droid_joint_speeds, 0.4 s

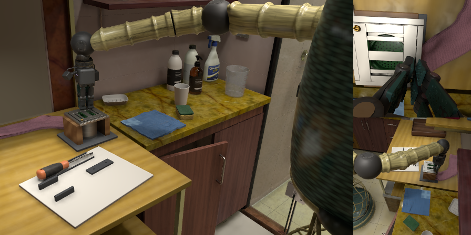R joints 86 15 75 52 98 74 153, 973 -66 119, 0 2 -100, 90 -44 -1, 8. Torso joints 820. Base. Camera 61 724 635, 48 -76 -43, -83 -56 6

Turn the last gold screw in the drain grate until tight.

[-0.01, 0.01, 0.04, 0.01, -0.04, 0.00, 0.37, 1.00, 0.001, 0.000, 0.000, 0.000]
